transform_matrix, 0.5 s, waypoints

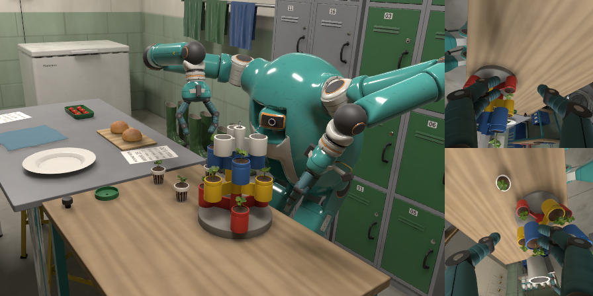R 412 -28 264, 11 30 -95, -92 39 1, 61, tips 0 -40 145, 12 39 146, -12 39 146. L 379 365 201, 18 -40 -90, 91 42 0, 61, tips 0 40 146, 12 -39 147, -12 -39 147. Base. Camera 1118 1011 675, -57 -74 -35, -80 60 3
right matrix: -0.369 -0.923 0.113 0.412 -0.872 0.386 0.301 -0.028 -0.321 0.012 -0.947 0.264; gripper: 0.061; thumb: 0.000 -0.040 0.145; index: 0.012 0.039 0.146; middle: -0.012 0.039 0.146
left matrix: -0.375 0.909 0.181 0.379 0.818 0.416 -0.398 0.365 -0.437 -0.001 -0.899 0.201; gripper: 0.061; thumb: 0.000 0.040 0.146; index: 0.012 -0.039 0.147; middle: -0.012 -0.039 0.147
base: 0.000 0.000 0.000

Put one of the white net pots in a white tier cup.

right matrix: -0.114 -0.993 0.025 0.437 -0.963 0.117 0.241 -0.090 -0.243 0.003 -0.970 0.122; gripper: 0.062; thumb: 0.000 -0.039 0.145; middle: -0.012 0.038 0.146
left matrix: -0.375 0.909 0.180 0.379 0.818 0.416 -0.398 0.365 -0.437 -0.001 -0.900 0.201; gripper: 0.062; thumb: 0.000 0.041 0.146; middle: -0.012 -0.040 0.147
